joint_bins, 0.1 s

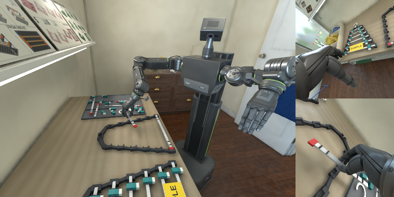R joints 92 38 -108 101 49 -67 87, 581 -146 66, 0 -1 -100, 99 -17 0, 9, tips 13 27 105, 20 49 106, 5 49 105, -8 34 53, -18 33 48. L joints 27 103 -12 119 91 -65 28, 437 400 269, 0 0 -100, -100 0 0, 81, tips 13 10 103, 18 -89 104, 3 -90 105, -11 -90 102, -24 -88 86. Torso joints 689. Base. Camera 948 476 523, -58 -70 -42, -78 63 4

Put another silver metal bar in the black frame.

132 108 121 110 137 125 141 0 128 128 128 128 128 128 128 128 128 128 128 128 128 128 128 128 128 127 128 128 128 128 255 128 128 128 128 128 128 128 128 128 128 128 128 128 128 128 128 128 128 128
